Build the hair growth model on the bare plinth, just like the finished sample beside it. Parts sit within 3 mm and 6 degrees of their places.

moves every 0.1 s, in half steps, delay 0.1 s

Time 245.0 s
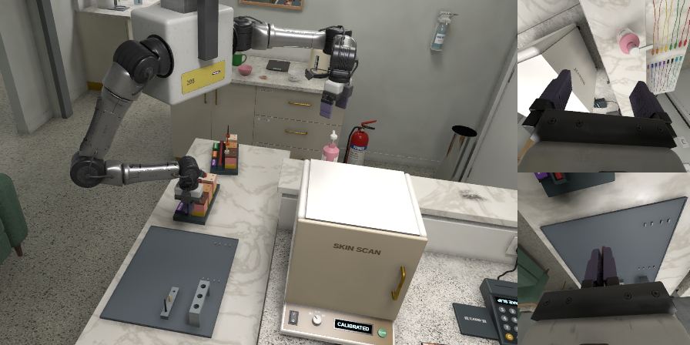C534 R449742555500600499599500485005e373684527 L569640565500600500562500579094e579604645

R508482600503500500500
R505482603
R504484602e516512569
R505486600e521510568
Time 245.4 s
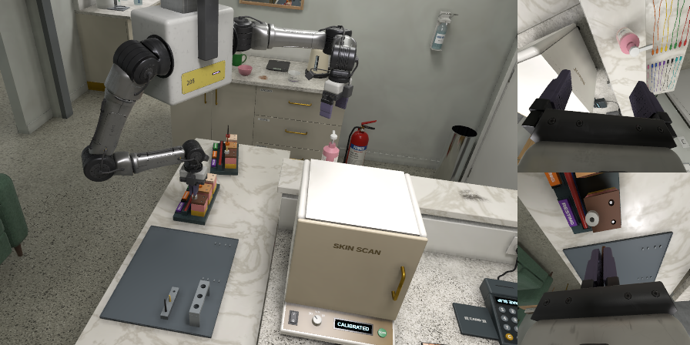C534 R450738575500600500599500485005e375687539 L569640565500600500562500579094e579604645

R507490599e519508569
R505496589e518504562
R504504576e516502552
R502516558
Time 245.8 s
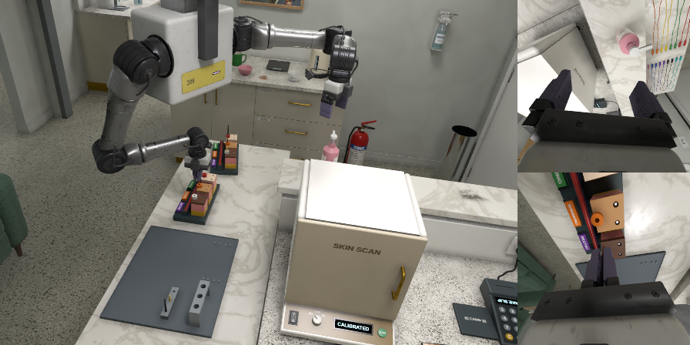C534 R451737595500600499599500485005e380689554 L569640565500600500562500579094e579604645

R502522538
R502520518
R500516506
R500510500
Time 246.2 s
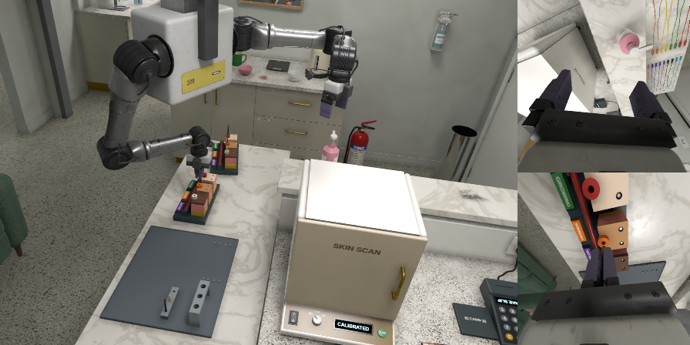C534 R451741603500600500599500485005e382689560 L569640565500600500562500579094e579604645

hold
hold
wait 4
R499506499501500499500
R499514499
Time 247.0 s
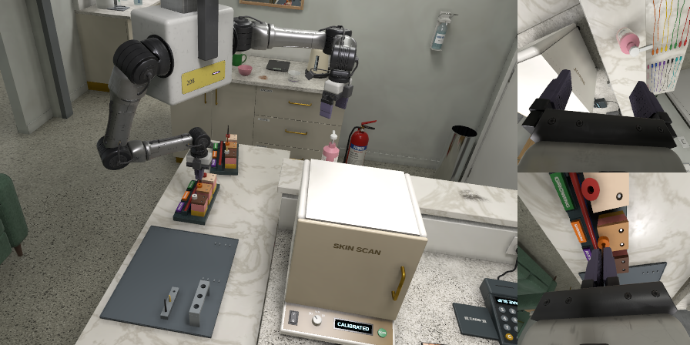C534 R451742603500600500599500485005e382689560 L569640565500600500562500579094e579604646

R499518499
R500520500
R500524500
R500526500
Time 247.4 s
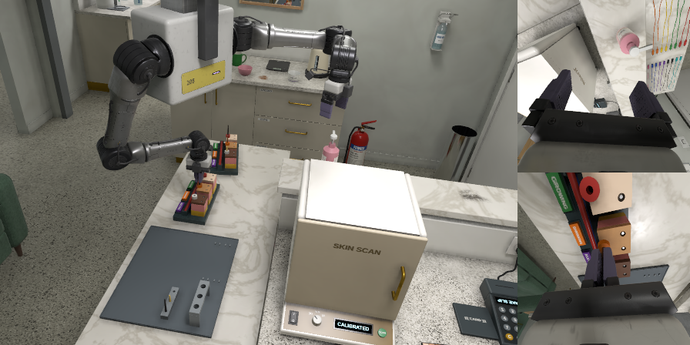C534 R451746602500600500599500485005e382689560 L569640565500600500562500579094e579604646

R501526499
R501520499
R499512499
R499512499
hold
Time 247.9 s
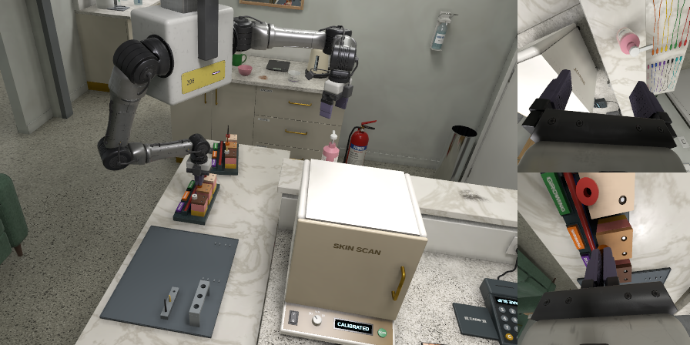C534 R451749603500600500599500485005e383690560 L569640565500600500562500579094e579604645

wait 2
R499508499e506504491
R499504499e506502491
R499500499e500500497
R499498499
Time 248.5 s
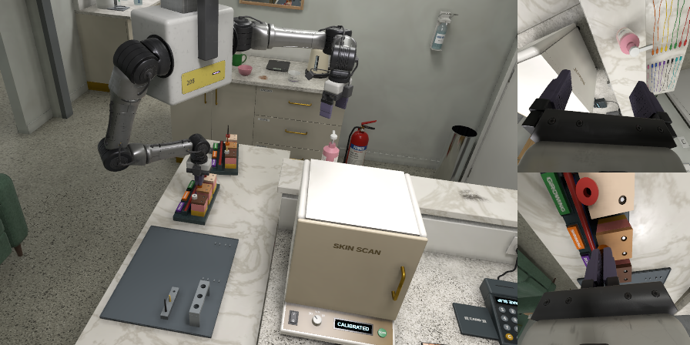C534 R451749602500600500599500485005e383690559 L569640565500600500562500579094e579604646

R500496500
hold
hold
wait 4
R500504500
